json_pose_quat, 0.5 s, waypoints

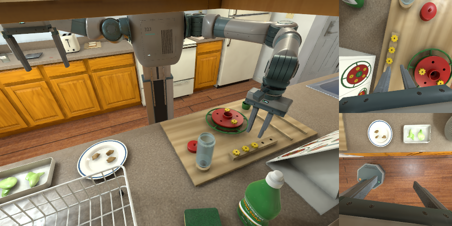R 354 -489 316, 0 0 -100, 0 -100 0, 128. L 679 271 78, -1 0 -100, -85 -52 1, 33. Base. Camera 1059 -147 519, -79 16 -59, 22 98 -3
{"right": {"position": [0.354, -0.489, 0.316], "rotation": [0.000, -1.000, 0.000, 0.001], "gripper": 0.128}, "left": {"position": [0.679, 0.271, 0.078], "rotation": [0.005, 0.873, -0.488, -0.004], "gripper": 0.033}, "base": [0.000, 0.000, 0.000]}

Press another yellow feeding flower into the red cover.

{"right": {"rotation": [0.000, -1.000, 0.000, 0.000]}, "left": {"position": [0.709, 0.261, 0.061], "rotation": [0.001, 0.873, -0.488, 0.001]}}
